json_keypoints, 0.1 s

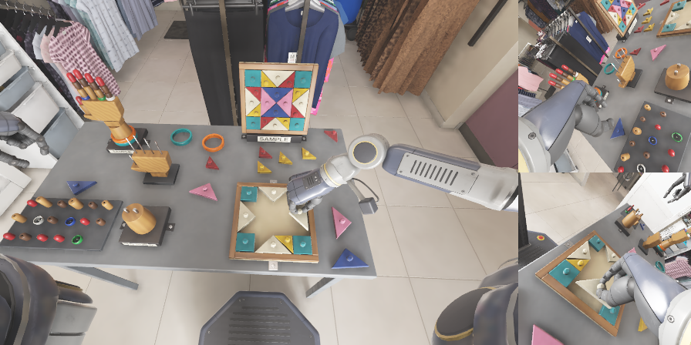R 370 -95 71, 0 0 -100, -17 99 0, 3, tips 15 32 124, 16 56 126, 6 44 64, -10 41 57, -21 40 52. L 411 527 221, 0 0 -100, -82 58 0, 14, tips 15 -27 124, 15 -68 125, 7 -44 74, -10 -40 66, -21 -39 59. Base. Head 2 55. Camera 105 3 618, 57 2 -82, 3 -100 0
{"right": {"points": [369.9, -95.7, 191.2, 371.9, -106.5, 71.2, 368.2, -84.2, 71.3], "thumb": [14.6, 32.4, 124.4], "index": [16.0, 56.1, 125.6], "middle": [6.4, 43.9, 63.8], "ring": [-9.6, 41.0, 56.9], "little": [-21.3, 40.1, 51.7]}, "left": {"points": [411.3, 527.6, 341.3, 396.8, 537.1, 221.3, 424.9, 517.2, 221.3], "thumb": [14.9, -26.5, 124.3], "index": [15.1, -67.9, 125.1], "middle": [6.7, -43.9, 74.1], "ring": [-9.8, -40.1, 65.7], "little": [-20.9, -39.2, 59.3]}, "base": [0.0, 0.0, 0.000], "head": [0.033, 0.957]}

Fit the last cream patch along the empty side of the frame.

{"right": {"points": [369.4, -108.2, 175.8, 371.8, -117.6, 55.8, 366.9, -98.2, 55.9], "thumb": [16.5, 43.9, 120.3], "index": [18.0, 45.6, 121.4], "middle": [6.4, 44.9, 62.7], "ring": [-10.6, 41.9, 56.4], "little": [-21.3, 41.0, 50.9]}, "left": {"points": [411.5, 527.9, 340.9, 396.9, 537.3, 220.9, 425.0, 517.5, 220.9], "thumb": [14.7, -26.3, 124.3], "index": [14.9, -67.6, 125.1], "middle": [6.6, -44.1, 73.7], "ring": [-9.8, -40.0, 65.7], "little": [-20.6, -39.2, 59.4]}, "base": [0.0, 0.1, 0.000]}
